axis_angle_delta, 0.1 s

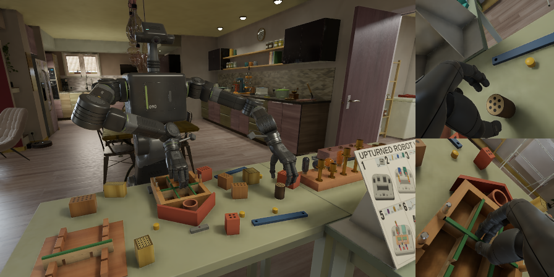R 389 -32 56, 5 -1 -100, 100 -7 5, 1, tips 15 39 124, 24 56 125, 6 55 125, -10 43 55, -22 42 51. L 585 304 81, 0 0 -100, -100 -6 0, 58, tips 15 -10 125, 24 -83 126, 6 -83 125, -10 -40 66, -21 -39 60. Base. Camera 1147 -336 462, -84 47 -26, 49 87 -1

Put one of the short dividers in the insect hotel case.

right position: 0.0 0.0 -0.2; gripper: 0.0; thumb: 0.0 1.0 -0.3; index: -0.1 -0.5 -0.2; middle: -0.1 -0.5 -0.2; ring: 0.0 -0.1 0.0; little: 0.1 0.0 0.0
left position: 0.0 0.0 0.0; rotation: 0.98 -0.20 -0.03 0.1; gripper: 5.9; thumb: 0.0 0.0 0.0; index: 0.0 0.0 0.0; middle: 0.0 0.0 0.0; ring: 0.0 0.0 0.0; little: 0.0 0.0 0.0
base: 0.0 0.0 0.0
